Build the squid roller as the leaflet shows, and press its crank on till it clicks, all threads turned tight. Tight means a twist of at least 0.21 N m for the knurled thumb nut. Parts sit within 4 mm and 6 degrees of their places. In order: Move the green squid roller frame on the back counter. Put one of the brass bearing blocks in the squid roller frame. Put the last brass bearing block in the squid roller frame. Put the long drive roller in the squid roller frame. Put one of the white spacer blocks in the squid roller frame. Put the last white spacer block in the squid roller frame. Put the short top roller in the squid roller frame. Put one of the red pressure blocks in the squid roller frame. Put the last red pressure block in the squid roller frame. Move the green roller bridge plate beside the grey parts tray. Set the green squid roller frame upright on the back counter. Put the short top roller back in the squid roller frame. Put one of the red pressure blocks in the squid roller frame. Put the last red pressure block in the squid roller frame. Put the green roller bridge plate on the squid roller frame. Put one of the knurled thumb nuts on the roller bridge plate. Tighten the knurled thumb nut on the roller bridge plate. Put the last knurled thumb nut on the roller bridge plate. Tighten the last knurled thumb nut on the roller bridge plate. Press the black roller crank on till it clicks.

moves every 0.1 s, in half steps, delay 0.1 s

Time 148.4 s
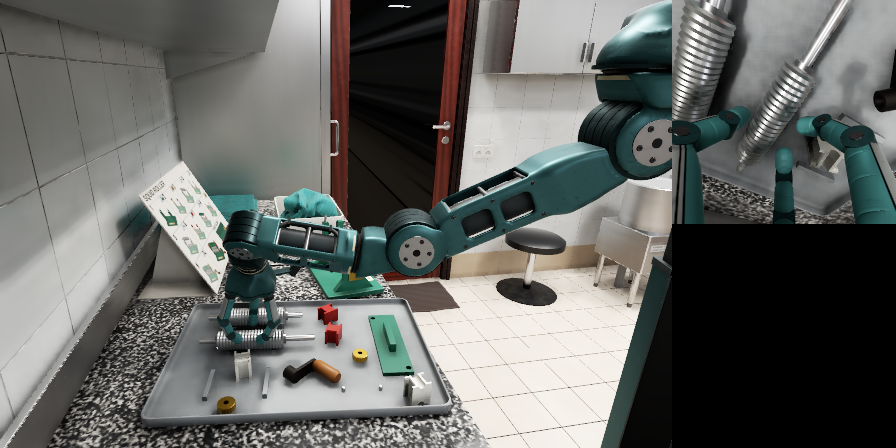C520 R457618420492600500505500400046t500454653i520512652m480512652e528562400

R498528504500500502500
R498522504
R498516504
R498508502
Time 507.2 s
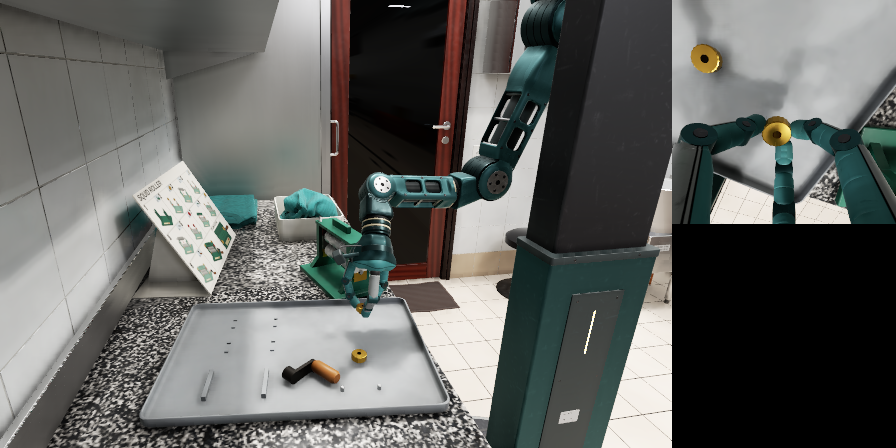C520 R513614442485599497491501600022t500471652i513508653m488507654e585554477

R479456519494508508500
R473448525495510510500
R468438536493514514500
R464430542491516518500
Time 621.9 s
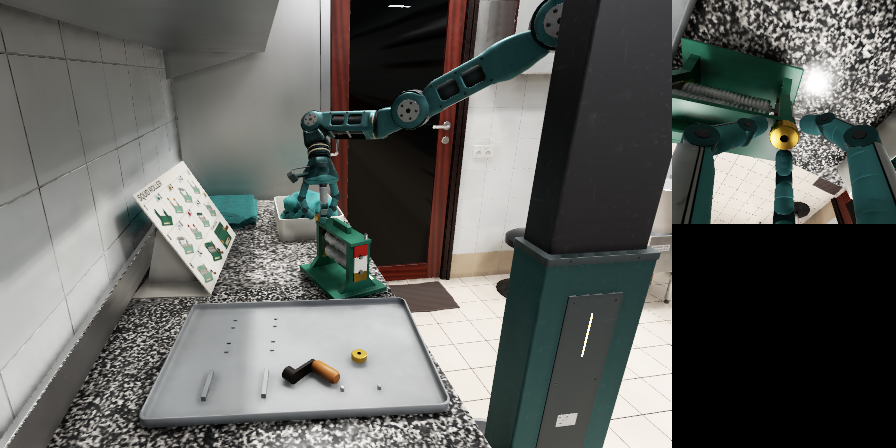C520 R489588517500600500481500598037t500473652i523513653m477513652e546518510

R498500500500510500500t500503499i496497498m504497498
R500500500502542500500t500511495i486492493m514492493
R502500500502576500500t500516493i481489489m519489489
R502500500500592502500t500516493i481489489m521488489
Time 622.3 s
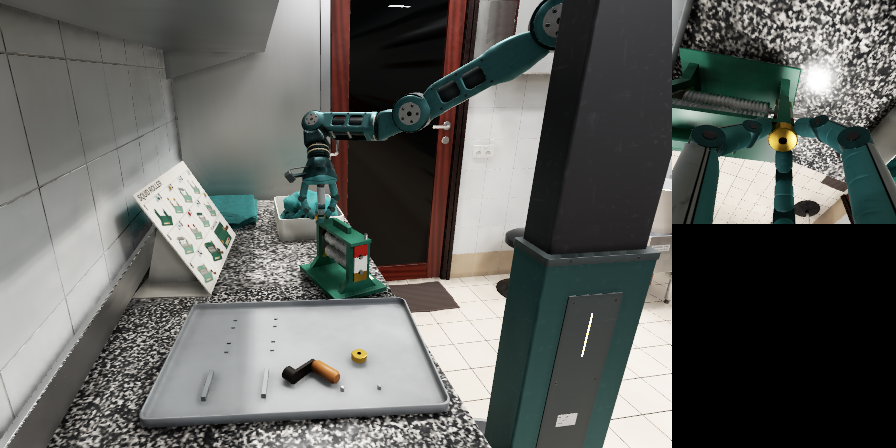C520 R489589517501600501495499600026t500478652i517510652m481511652e549522509

R502498500500594502500t500518492i478487487m524486486
R502498498500594502500t500519491i478487486m524486485
R502498498500594500500i478488487m523487486
R500498498500596500500t500518492i479488488m522487487
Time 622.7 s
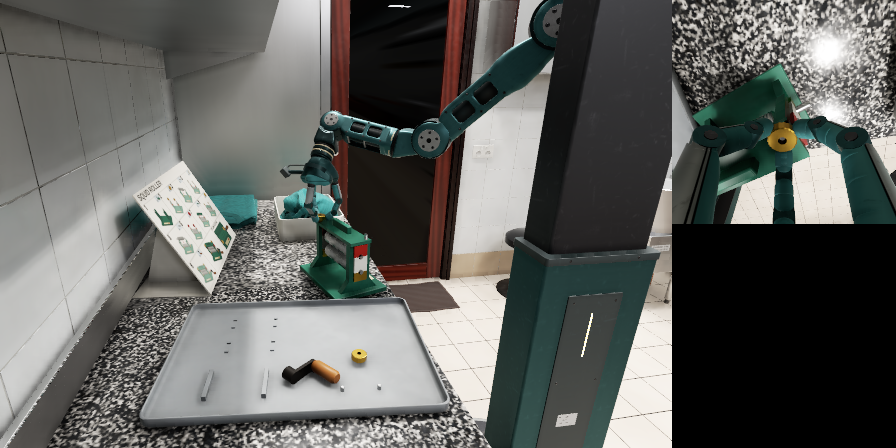C520 R489589517500600500560499580024t500479652i516509651m482510652e560537505

R500498498500596500500
R500498498502594502500t500516492i481489489m521488488
R500498498502588502500t500516493m520488489
R498498498502556502500t500515493i482490490m519489489
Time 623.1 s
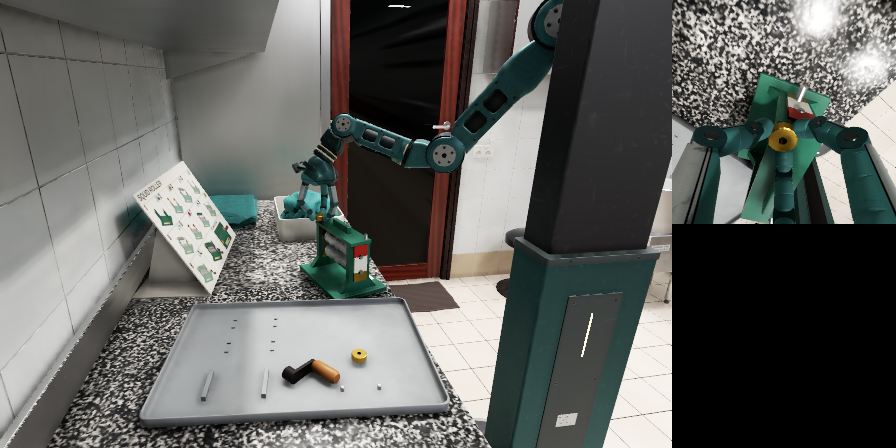C520 R489589517500600500598500521024t500479652i516509651m482510652e568544499

Rt500514493i483490490m518489490
Rt500513494i484491491m517490491
hold
Rt500510496i488493494m513492494
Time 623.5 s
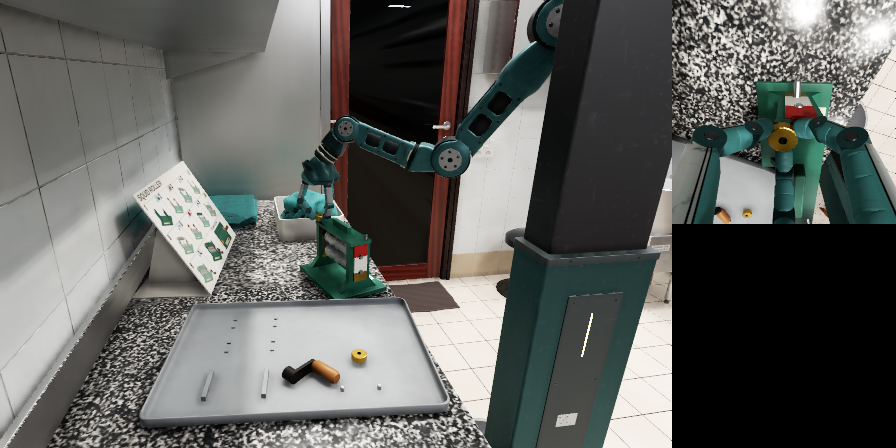C520 R489589517499600500600501496024t500479652i517510652m482510652e569545497

R498498498500498498500t500503499i496498498m505497498
Rt500499500i501500500m499500500
R498500500500496500500t500499500
R500500500500490500500t500498500i501500500m499501500
R500500500500458498500t500497500i501500500m498501500
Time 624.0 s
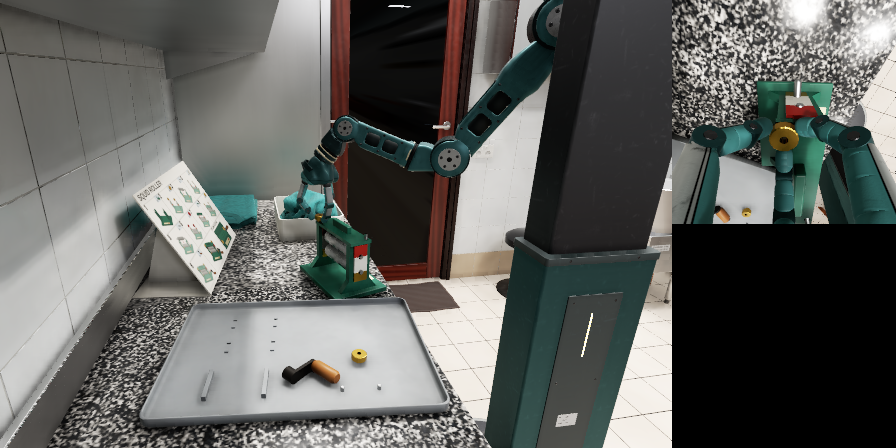C520 R489588517499600500600501498028t500478652i519511652m480511652e569545497

R500500500500424498500t500497499i502501499m497502499
R500500502500408500500t500498500
R500500502500406500500m499501500
R498500502500404500500i502501500m499501500
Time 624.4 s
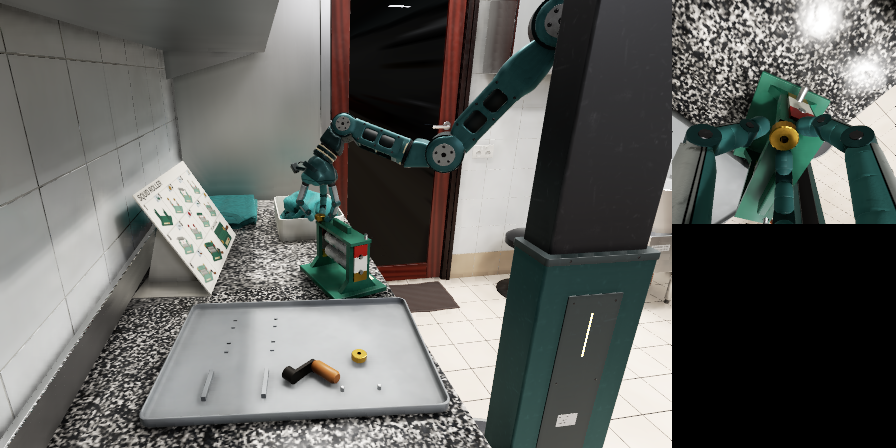C520 R489589516500600500590500543033t500475652i520512652m478513652e566542501

R500500500500404500500t500499500i502501501m499501501
R500500500498406500500i502501501
R500500500498406500500i502501501
R498498502500406500500
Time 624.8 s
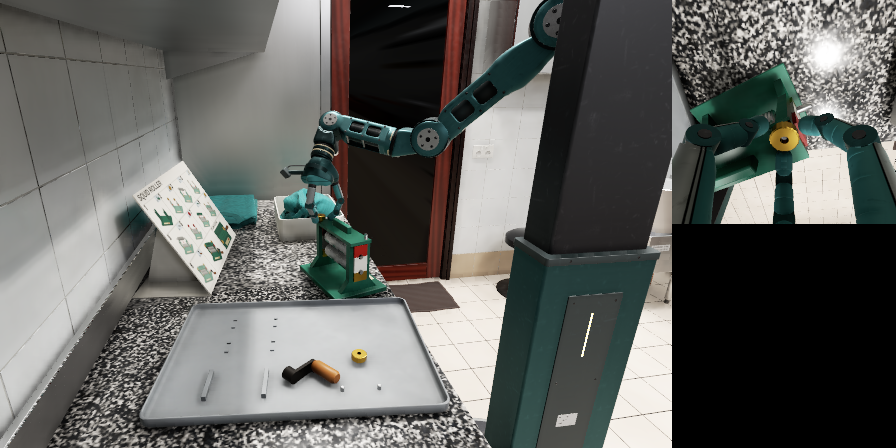C520 R489589516500600500540500592036t500474652i522513652m477513652e557533507

R498498500500412500500
R500498498500444500500t500499500
hold
hold
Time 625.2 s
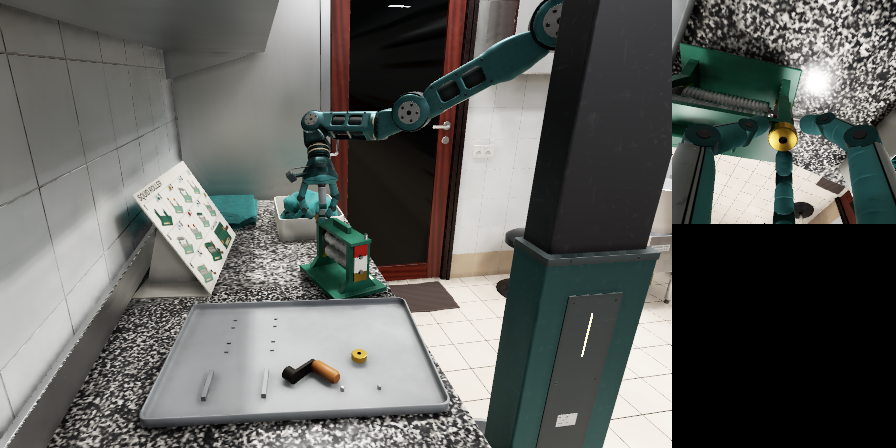C520 R489588517500600500482500598037t500473652i523514653m476514652e546519510

hold
R502500502500502500500t500502500i497499500m502499500
Rt500504500i496497500m504498500
R500502502500504500500m504498500
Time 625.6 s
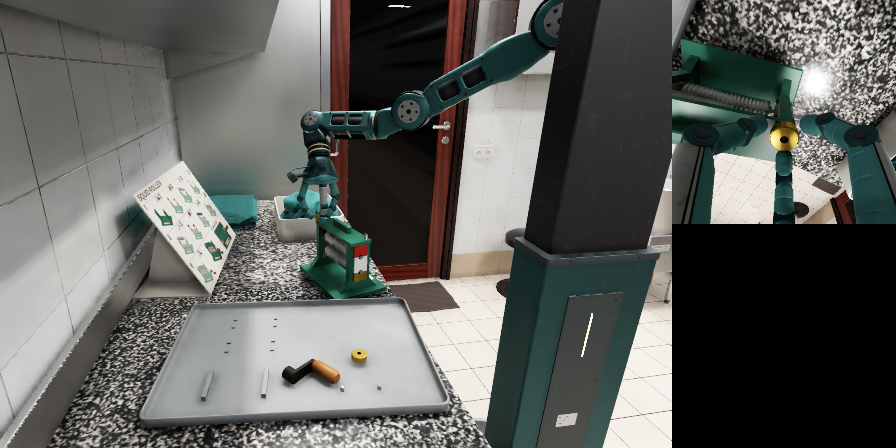C520 R489588517500600500481500598037t500473652i523513653m477513652e546519510

R500500500500510500500t500504500i496498500m504498500
R502500500500542500500t500502501i499500500m501500500
R502500500500576500500t500507497i489494495m510494495
R502500500500592500500t500516492i479488488m521488488
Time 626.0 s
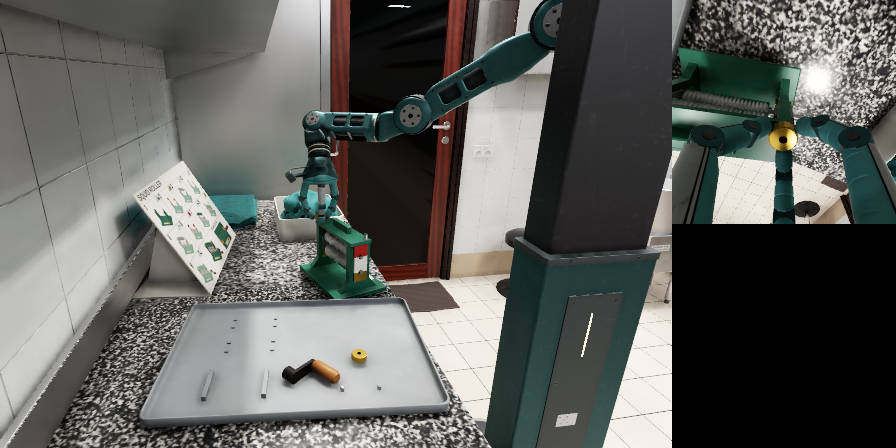C520 R489588517500600500496500600029t500477652i519511653m480511653e549523509

R502500500500594500500t500522488i472484481m527484482
R502498500500594500500t500519490i475486484m524486485
R500498500500594502500t500518491i476486485m522487486
R500498500500594502500i477486485
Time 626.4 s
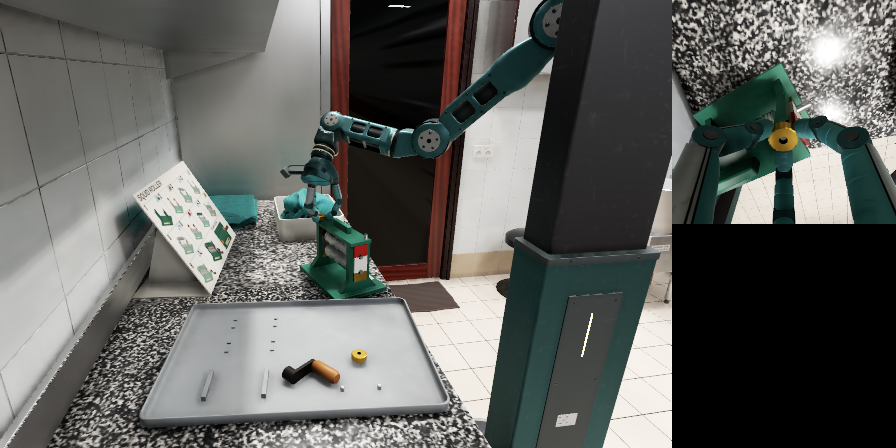C520 R489589517501600500561499580023t500479651i517510651m483510651e560537505

R502498500500596500500i477487486
R500498500500596500500t500515493i480488488m520489489
R500498500502588500500t500517492i477487486m522487487
R500498500502554502500
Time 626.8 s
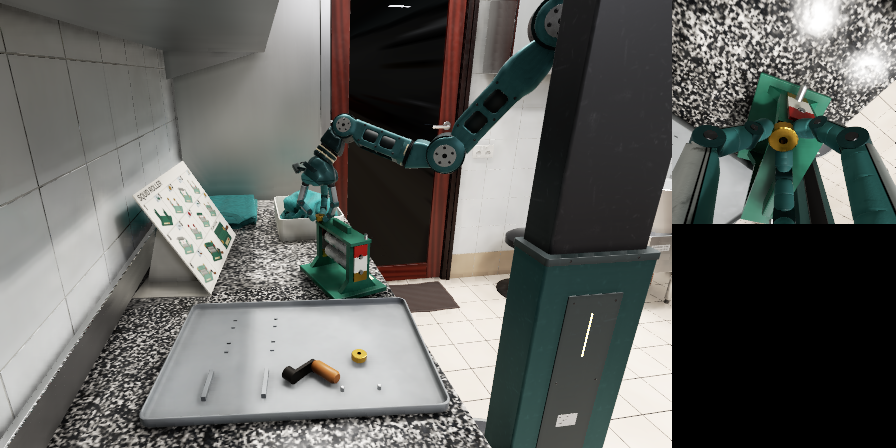C520 R489589517501600500598500521023t500479651i517510651m483510651e568544499

R500498500500520502500t500515493i480488488m519489489
Rt500511495i485491492m514492492
hold
Rt500508497i489493495m511494495
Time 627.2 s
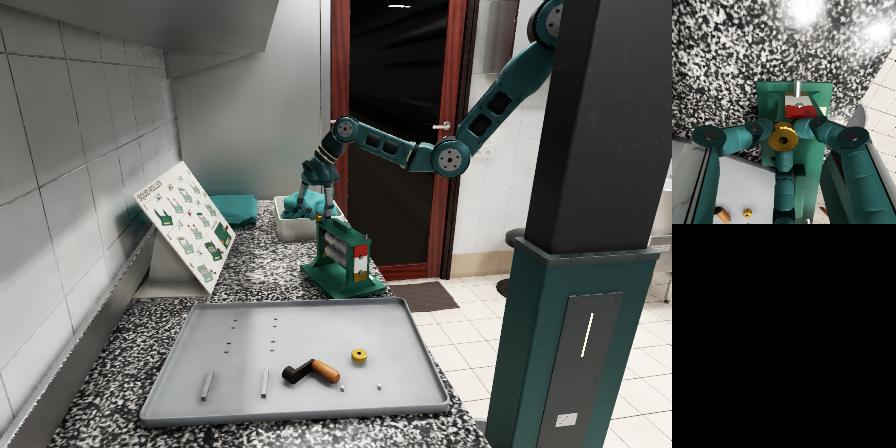C520 R489589516500600500600500496023t500479651i517510651m483510651e569545497

R500498500500498500500t500503499i496498498m504498498
Rt500499500i500500499m500500501
R500498502500496500500i501500500m499500500
R500500502500490500500t500498500i501501500m499501500
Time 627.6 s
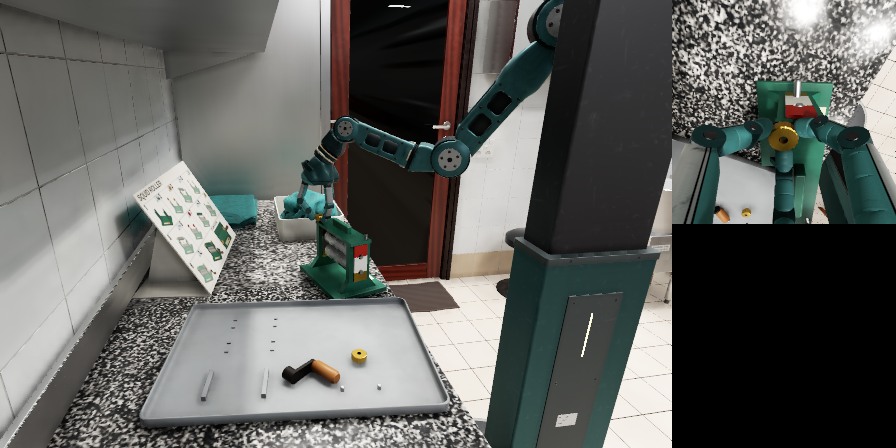C520 R489589516500600500600500497026t500478652i518510652m482510652e569545497

R502500500500458498500t500498500i502501500m499501499
R502500500500424498500t500497500m499501499
R500500500500410500500
R500502502500406500500i502501500m498501500
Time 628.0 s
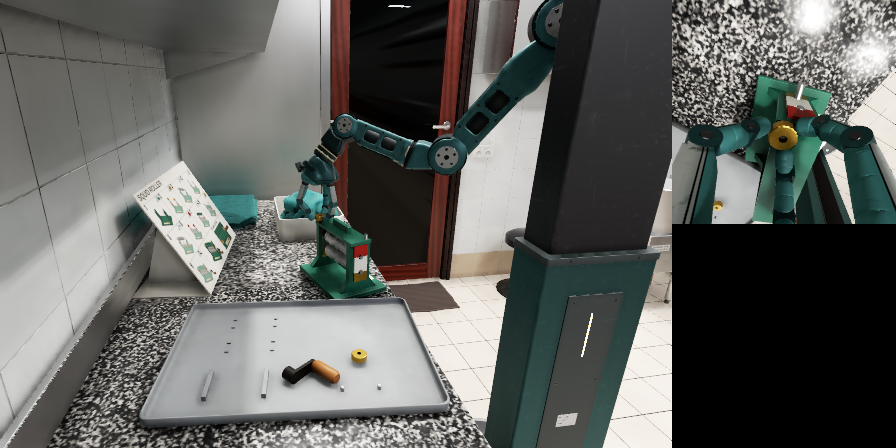C520 R489588517501600500596499527030t500476652i520511652m480511651e567543499

R500500502500406500500i503502500m498501500
R498498500498404500500t500499501m497501501
R498500500498406500500
R500500500500406500500
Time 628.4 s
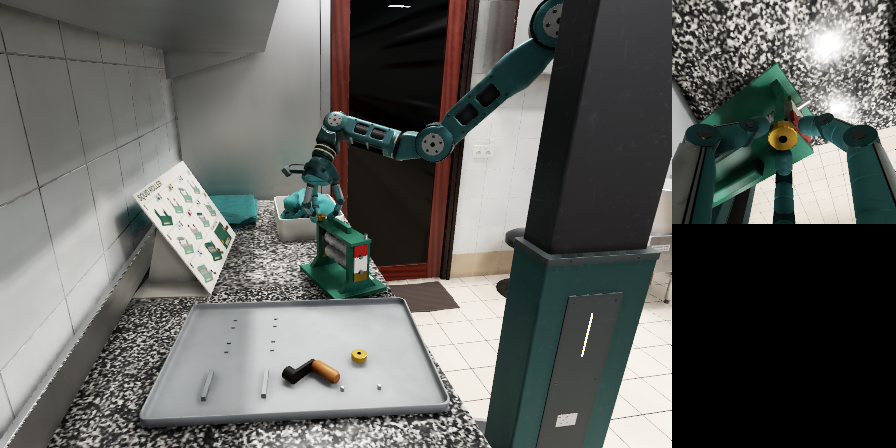C520 R489589517500600500555499583035t500474652i522513652m478513652e560536506

R500500500500406500500t500499500
R500498500500412500500
R500498500498444500500
hold
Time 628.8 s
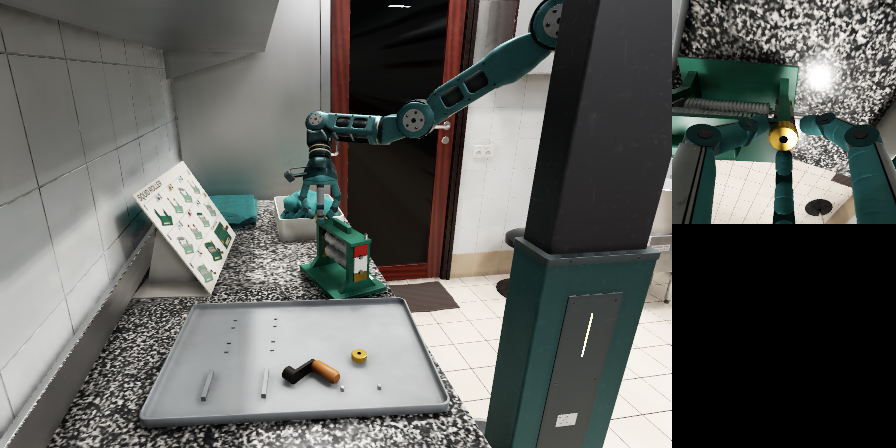C520 R489589517500600500497500600037t500473653i523513652m477513652e548522509

hold
hold
Rt500505500i497498500m504498500
R500500500502502500500
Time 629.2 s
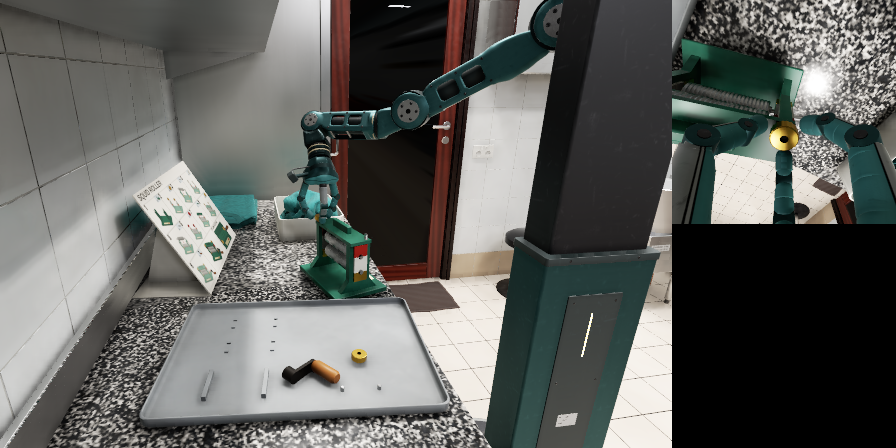C520 R489588517500600500481500598037t500473652i523513652m477513652e546519510

R498500500502504500500t500505500m504498500
R500500500500510500500t500503500i497498500m503498500
R500500500500542500500t500503499i498499499m503498499
R500500502500576500500t500510495i488493494m513493493
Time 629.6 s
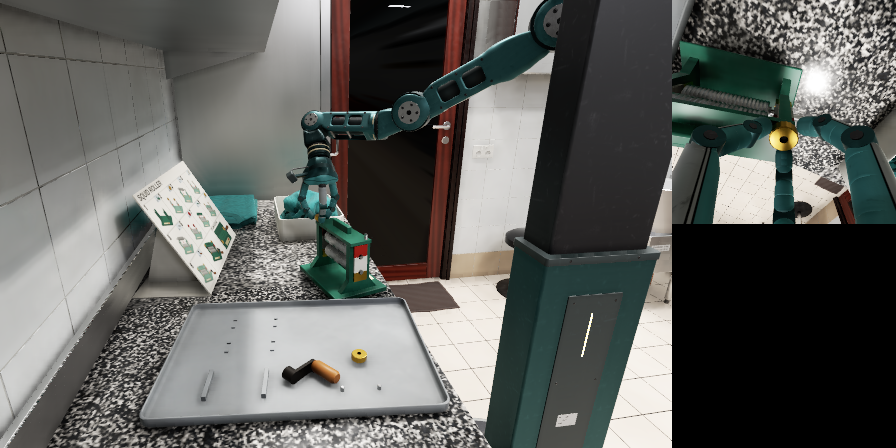C520 R489589517500600500485500599029t500477653i520512652m481511652e547520510

R500500502500592500500t500516492i482490490m519489489
R500500500500594502500
R500498500500594502500i485491492m517490491
R500498500500596500500t500513494i486492493m516491492
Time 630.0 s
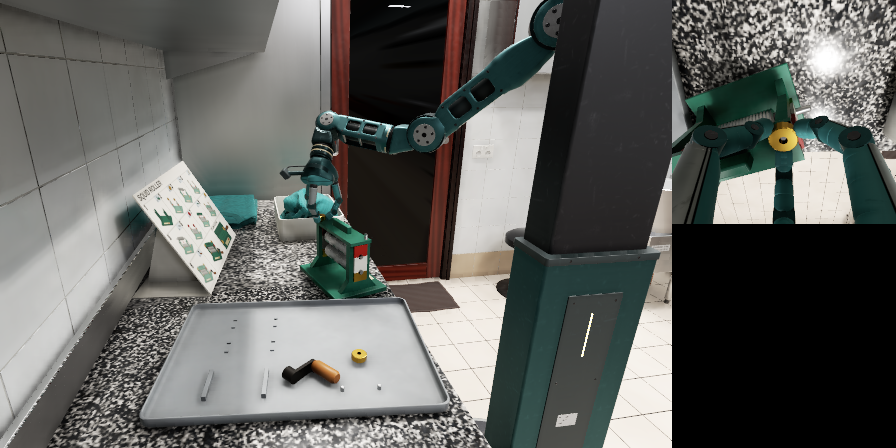C520 R489589517500600500545500589023t500479652i517510650m483510651e558534506

R500498500500594500500t500515493i483490491m518489490
R500498500500594500500i485491491m517490490
R500498500502594500500t500516492i482490490m519488488
R500498500502588502500t500514494i485491492m517490491
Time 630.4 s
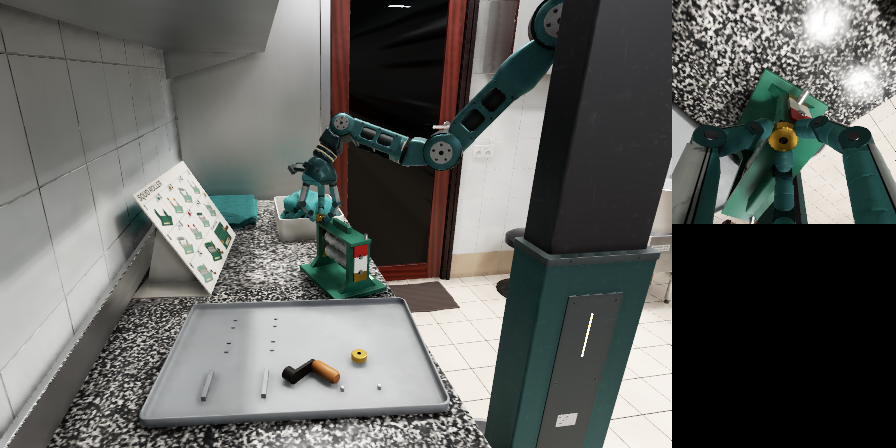C520 R489589517501600500592499538023t500480651i517510651m483510651e566542501

R500498500500556502500t500516493i483490491m519489489
Rt500514493i485491491m517490490
Rt500512494i487492493m515491492
Rm514491492
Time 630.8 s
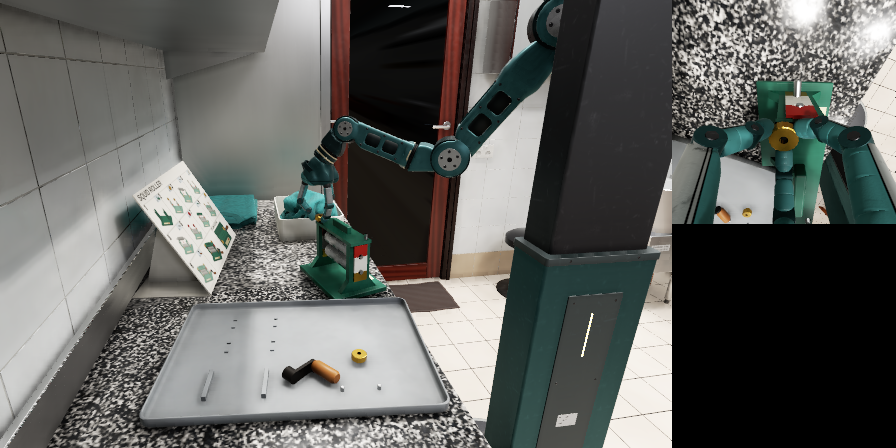C520 R489589516500600500600500496023t500480652i517510651m483510651e569545497

Rt500510496i489494495m512493494
Rt500503498i496498498m504497498
R500498502500498500500t500499500i501500500m499500500
R500498502500496500500t500499500
R500500500500490500500t500499500i501501500m499501500
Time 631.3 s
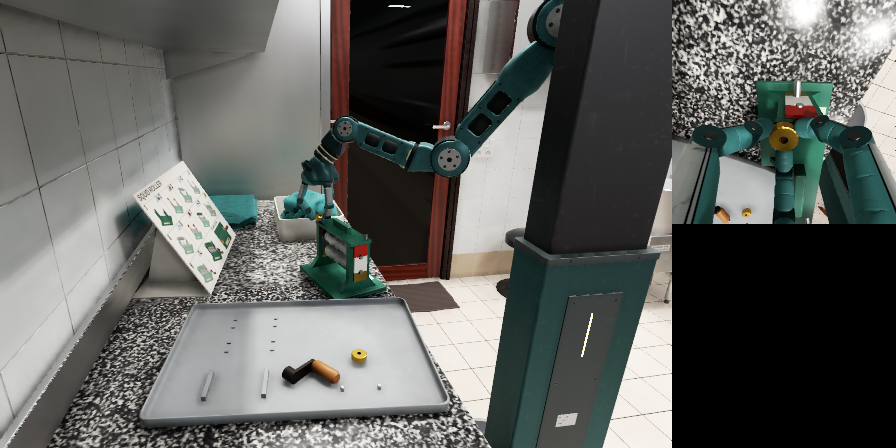C520 R489589516500600500600500497025t500479652i518510651m482510652e569545497

R502500500500458500500t500498500i502501500m499501500
R502500500500424498500t500497500i502501500m498501500
R500500500500408500500
R500502500500406500500
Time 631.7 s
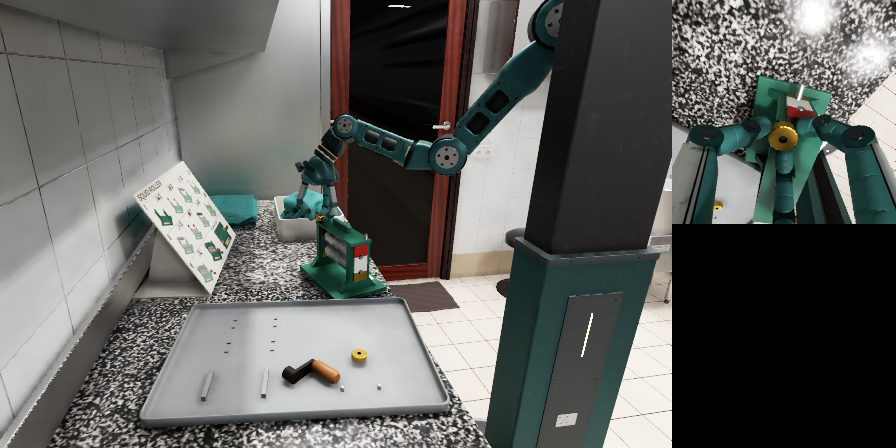C520 R489588517500600500596500527030t500476652i520512651m480512652e567543499

R500500502500406500500t500499500i502501500m498501500
R500500502498406500500t500498500i502501501
R498500500498406500500i502501501m498501500
R498500500500406500500i502501501
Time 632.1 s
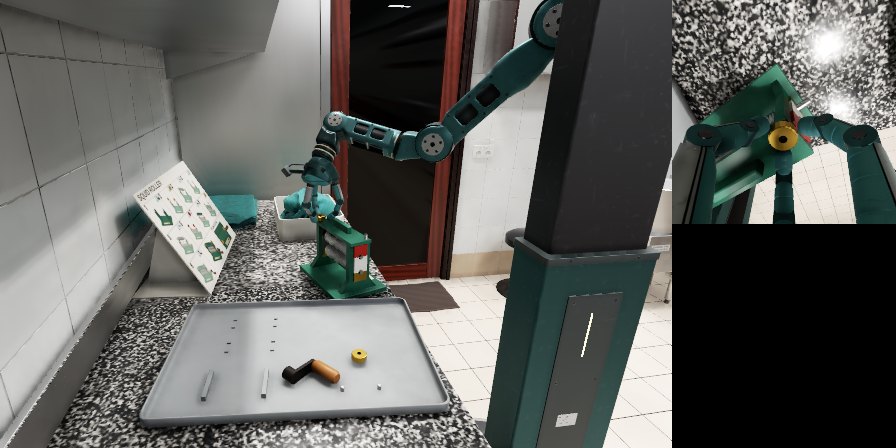C520 R489589517500600500556500583034t500474652i522512651m478513652e560536506

R498498500500404500500
R500498500500412500500
R502498498500446500500
R502500498500480500500
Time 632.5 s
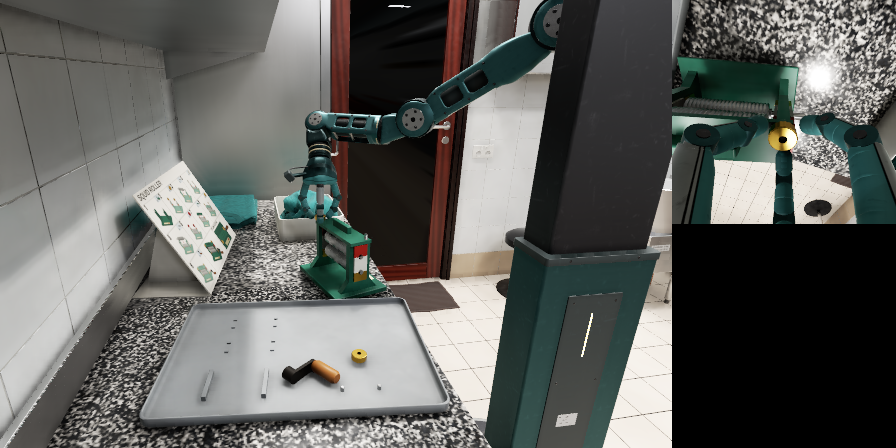C520 R489589517500600500489500599037t500473652i523513652m477513652e548521510

hold
hold
R500500502500502498500t500501500i498499500m502499500
R498500502500504498500t500504500i496498500m503498500
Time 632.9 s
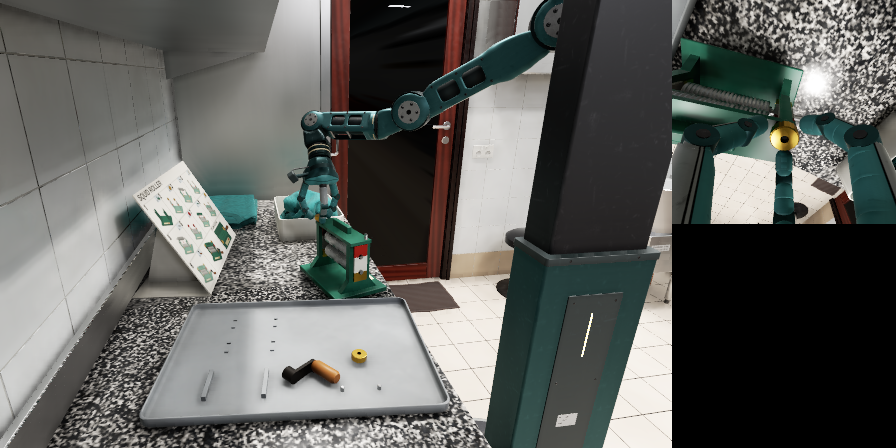C520 R489589516500600500481500598037t500473652i523513652m477513652e546519510

R498500502500504500500
R500500500500510500500t500504500i496498500m504498500
R502500500500542500500t500504500i497498500
R502500502500576502500t500506498i491495496m509495496
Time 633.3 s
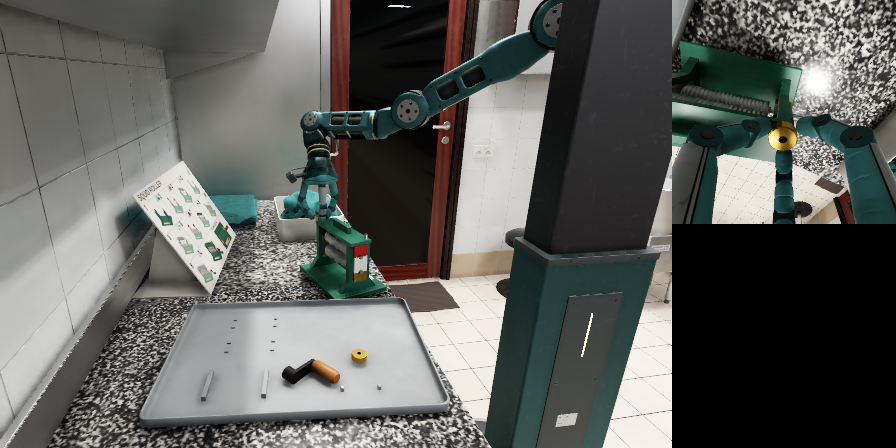C520 R489589517500600500485500599030t500477652i520511652m480512652e546519510

R502500502500592502500t500516492i479488487m521488488
R502500500500594500500t500523487i472484480m528484481
R500500500500594500500t500521489i475486483m524486484
R500498500500594500500t500519490i476486485m523487485
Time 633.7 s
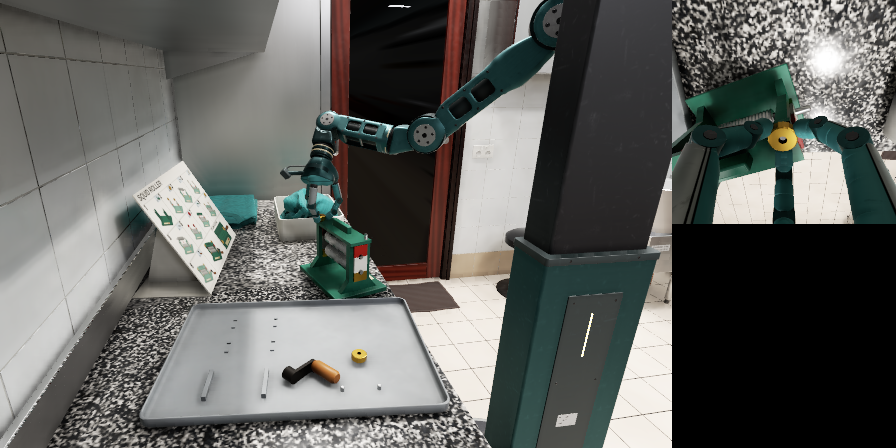C520 R489589517500600500545500589023t500479651i517510651m483510651e558534507

R500498500502594500500i477486485
R500498500502596502500
R500498500500596502500t500519490
R500498500500588502500
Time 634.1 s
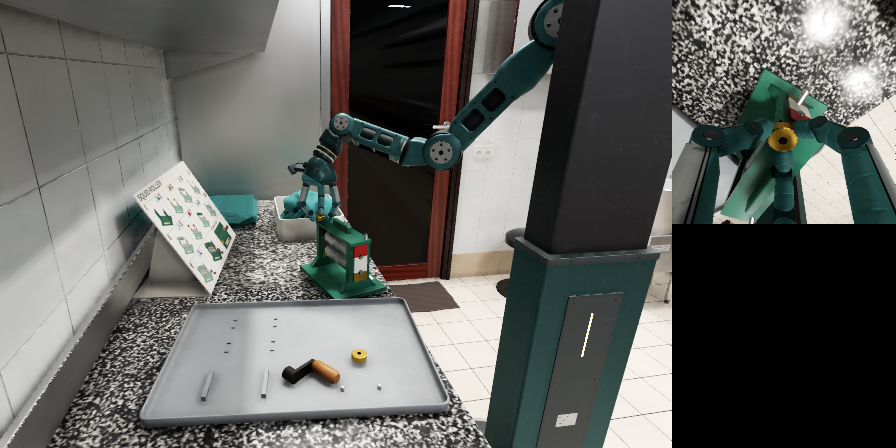C520 R489589517500600500592499538023t500479651i516509651m483510651e566542501

R498498500500554500500
R498498502500520500500
hold
hold
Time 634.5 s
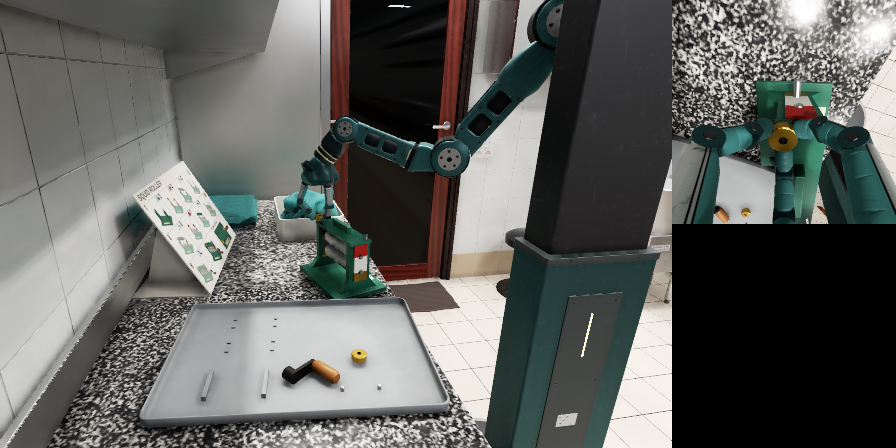C520 R489589517500600500600500497023t500479651i516509651m483510651e569545497

Rt500510495i487492493m513492493
R498498502500498500500t500499500i499500500m501500500
Ri501500500m499500500
R500498502500490500500t500499500i501501500m499501500
R500500500500458498500t500498500i502501500
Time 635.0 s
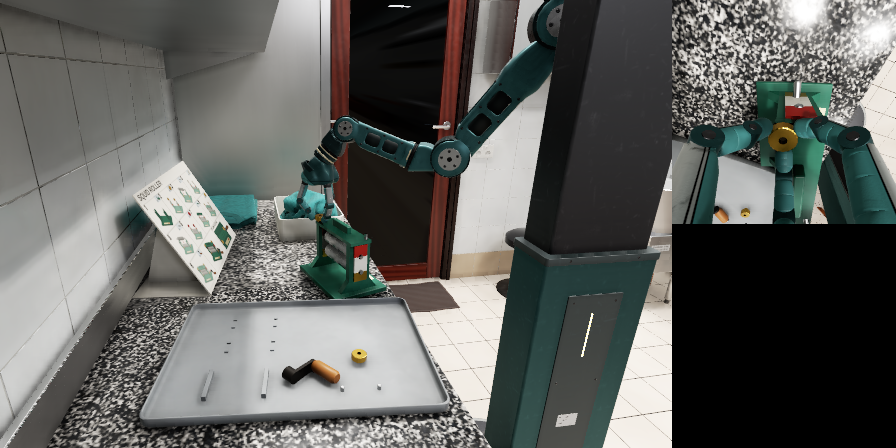C520 R489589517500600500600500498026t500478651i518510651m481511652e569545497

R500502500500424498500m499500500
R500500500500408500500t500498500m499500500
R502500500500406500500t500500499m500500499
R502500500498406500500t500500499m500500499
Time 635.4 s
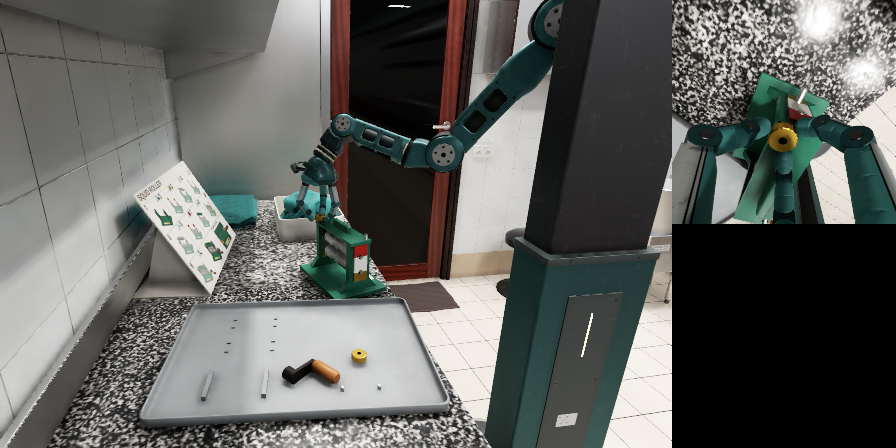C520 R489589517500600501590499543030t500476651i519511651m480512652e566542501

R500500500498404500500t500499500i502501500m498501500
R498500500500404500500t500499501i503502500
R498500500500406500500t500499501
R500500500500406498500t500499501i502501501m498501501
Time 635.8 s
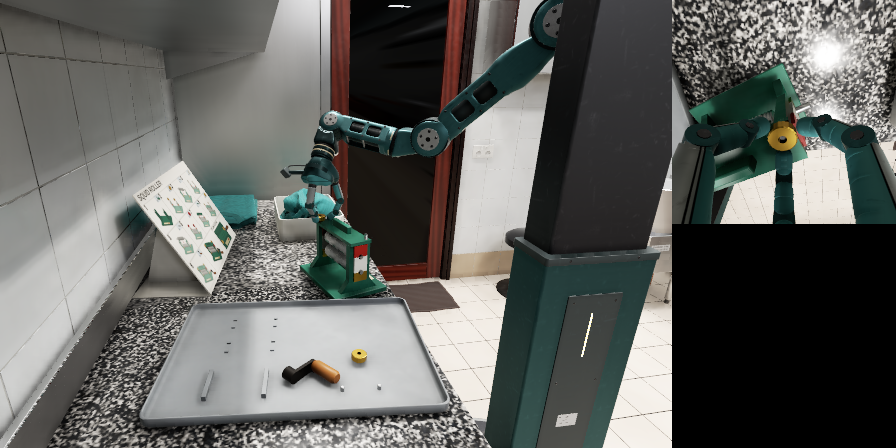C520 R489589517500600501540499592032t500475651i521512651m479512651e557533507

R500498500500412498500t500498501i502501501
R500498500498444500500
hold
hold
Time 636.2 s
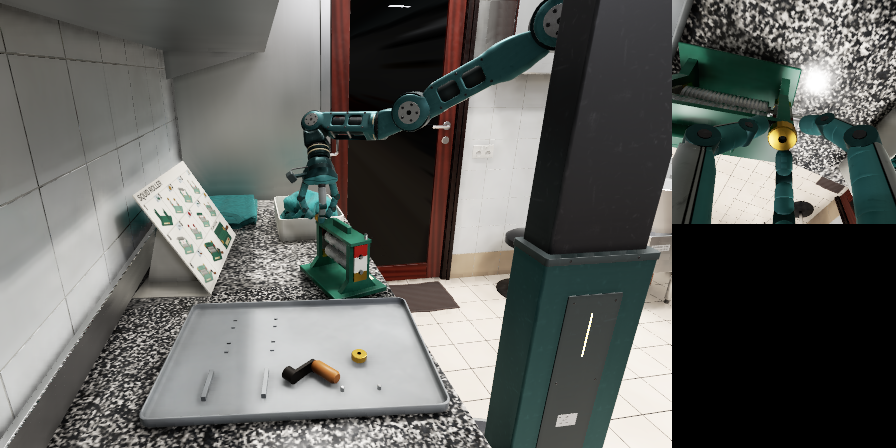C520 R489589517500600500482500598037t500473652i523513652m477513652e546519510

hold
R502500498t500505500i496498500m504498500
R502500498500504500500
Rt500505500i496498500m504498500
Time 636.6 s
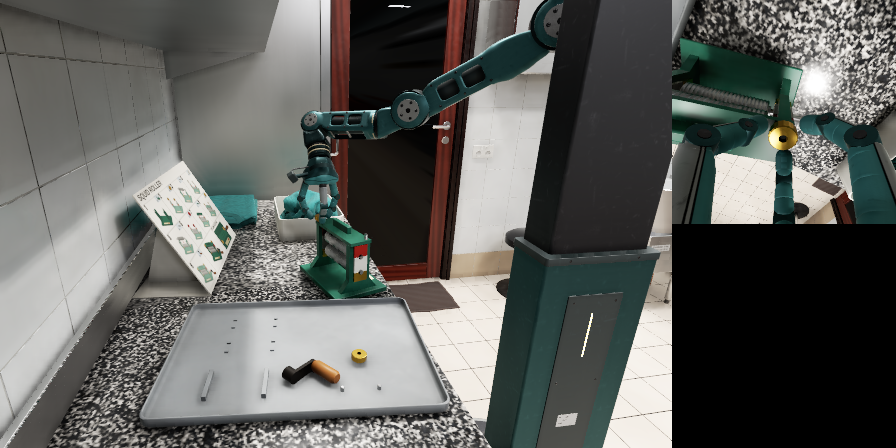C520 R489589517500600500481500598036t500474652i523513652m477513652e546518510

R502500500500510500500t500503499i496498499m503498499
R500500502502542500500t500511495i486492493m514492493
R500500502502576500500t500515493i481489490m518489490
R502500502500592500500t500512495i486492493m513492493
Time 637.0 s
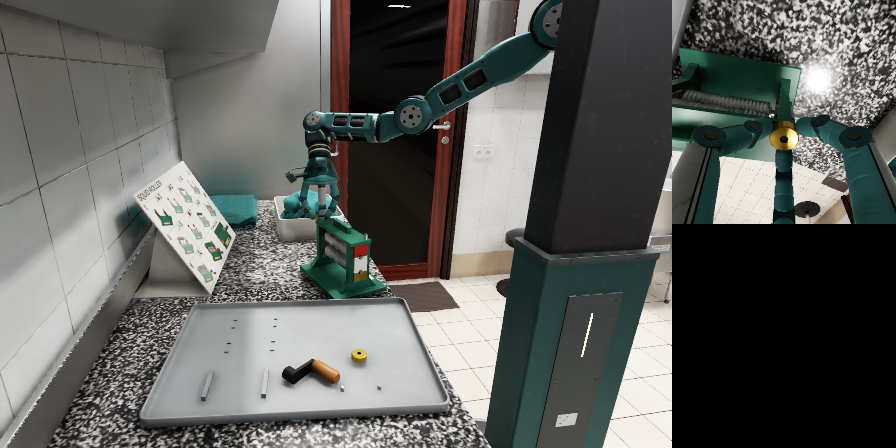C520 R489589517500600500496500600025t500479652i518511652m482510651e549523509

R502498502498594500500t500513494i485491492m515491492
R502498500500596500500t500515493i483490490m516490491
R500500502502596502500t500517492i480488488m517490490
R500500500500596502500t500518491i479487487m519489489
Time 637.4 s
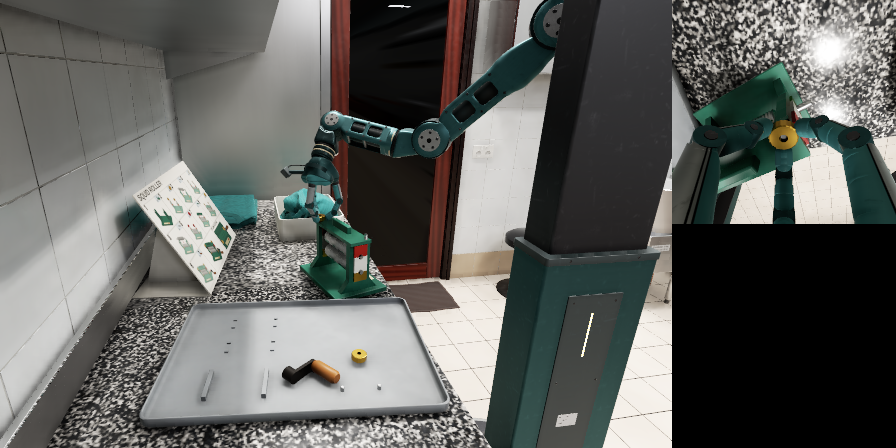C520 R489589517501600500560500580023t500479652i518510651m484509651e560537505

R500500500500596500500i480488488
R500500502502596500500t500519491i479487488
R500500500500590500500i480488488
R500500500500558502500t500518491m519488488
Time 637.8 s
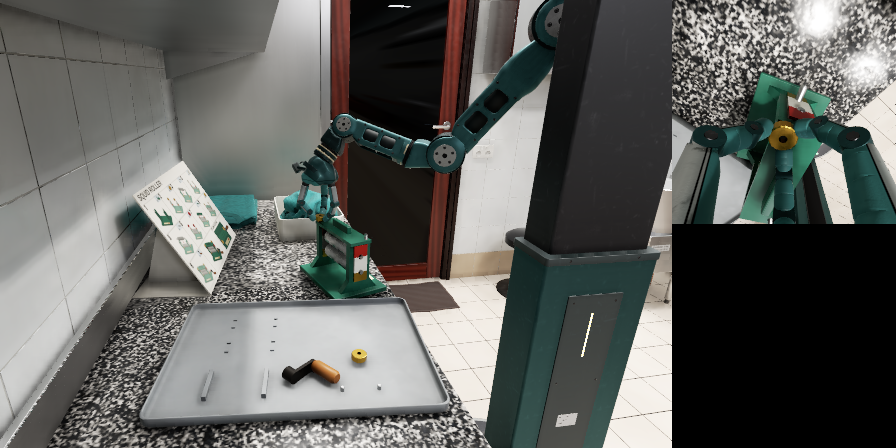C520 R489589517500600500595500530023t500479652i517510651m484509651e568544499

Ri481488488m519488488
Ri481488489m519488489
hold
Rt500499499i499499498m501499498
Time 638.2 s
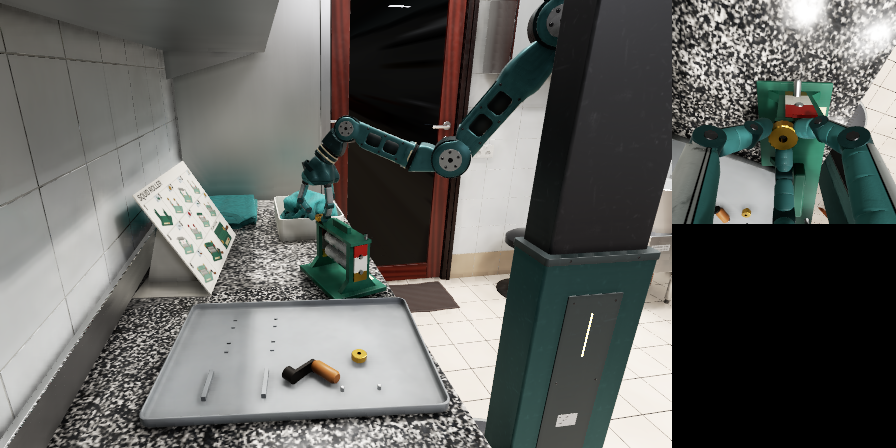C520 R489589516499600500600501497024t500479652i517510651m483510651e569545497

Rt500488500i510506499m490506499
Rt500483499i509505497m491505497
Ri510506497m491505497
Rt500499501i505503501m494503501
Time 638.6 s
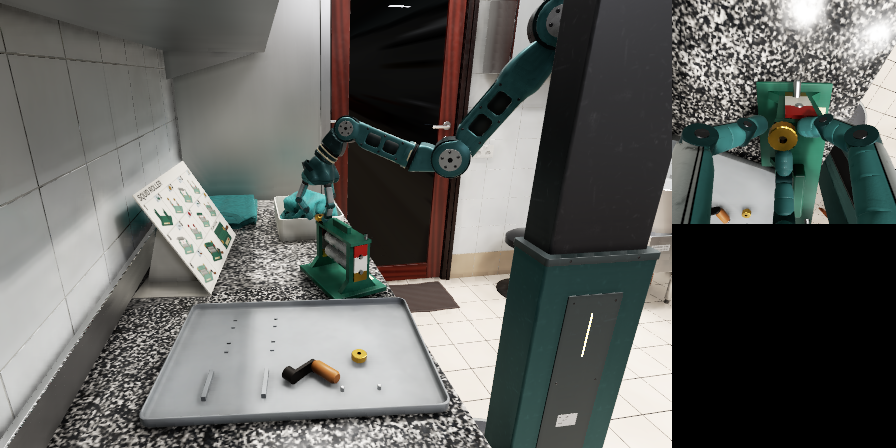C520 R489589517499600500600501497039t500469652i523513650m477513650e569545497

Rt500506501i501501503m499501503
Rt500508501i499499504
Rm503498502
Ri498499501m502499501
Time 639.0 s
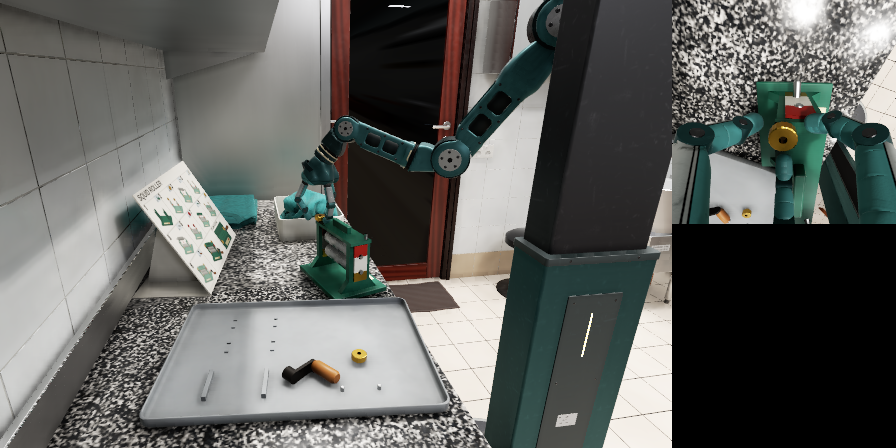C520 R489589517499600500600501497046t500469652i527516651m473516651e569545497

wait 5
R502500500
hold
hold
hold
R500500500500460498500
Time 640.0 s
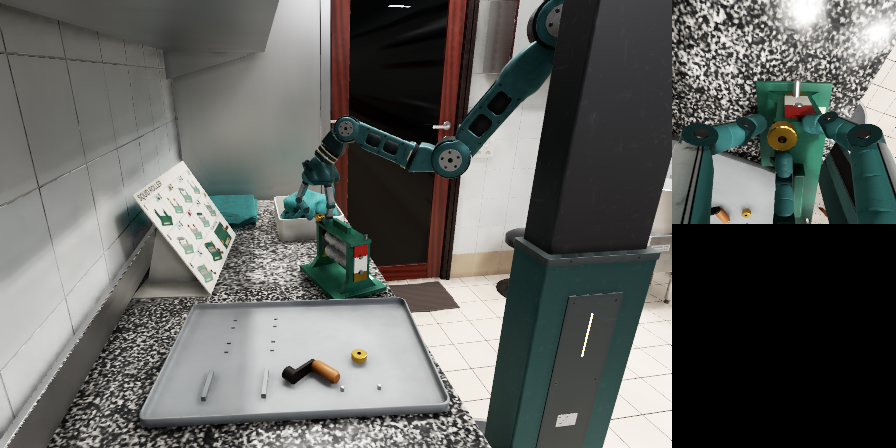C520 R490589517499600500600501497042t500471652i525515652m475515652e569545497

R500500500500420498500
R500500502500406500500
R504502502500404500500m498501501
R502500500500404500500m497502501
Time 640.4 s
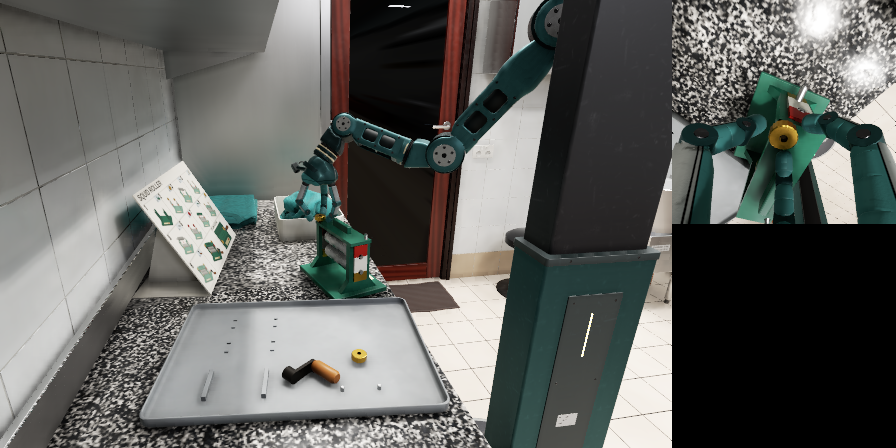C520 R490589516501600500591499542041t500471652i525515652m476514652e566542501

R498498500498404500500m499501500
R498500500498404500500
R498500500500404500500m501499500
R498498500500404500500
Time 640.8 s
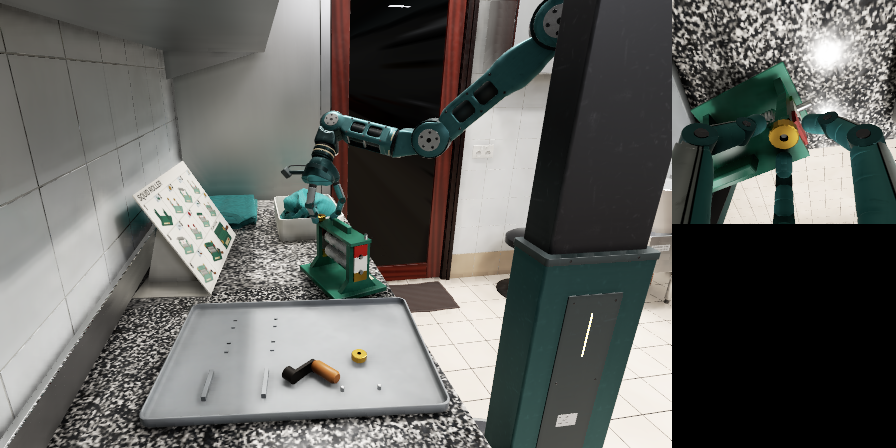C520 R490589516500600500541500591042t500471652i525515652m474515652e558534507

R498498500498410500500
R500498500498444500500
R502498500500480500500
hold
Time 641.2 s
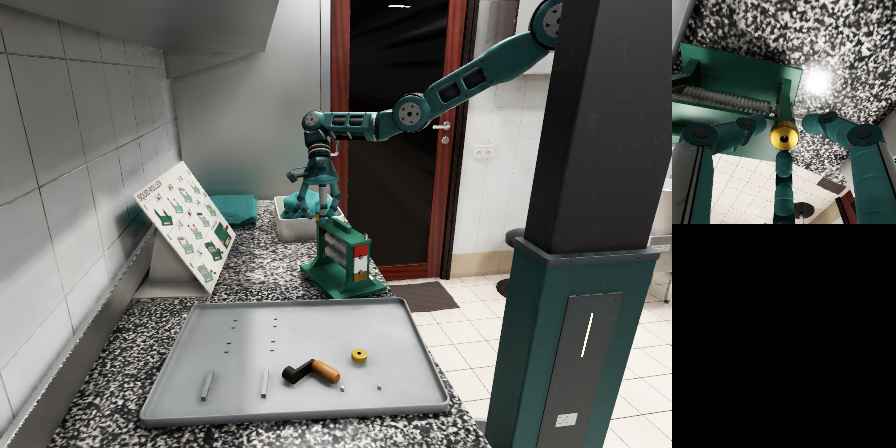C520 R489589516500600500482500598042t500471652i525515652m475515653e547520510

hold
R500502500t500502500i498499500m503498500
R498502500500506500500t500508500i493496500m508496500
R498500500500530500500t500511500i490494500m510494500
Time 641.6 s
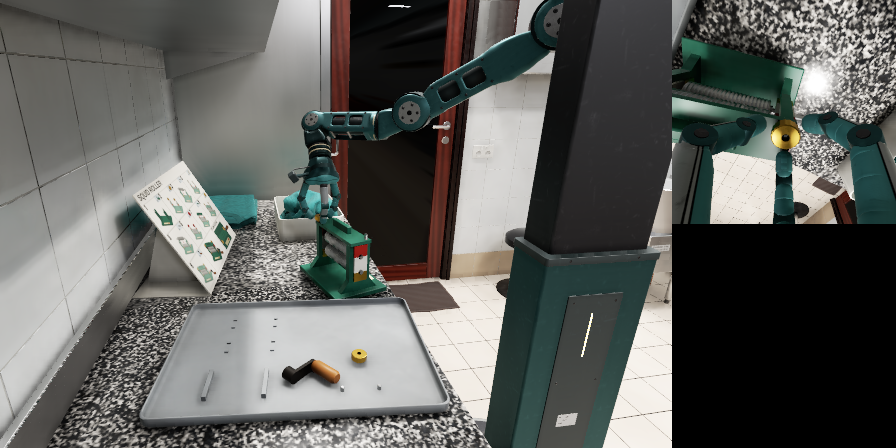C520 R490588516500600500481500598042t500471652i525515652m475515653e547519510

R500500500500556500500t500503499i496498499m505497498
R502500500500568500500t500513494i483490491m518489490
R502500502500564500500t500525485i469482477m532482476
R500500500500540500500t500533479i461478467m538478467
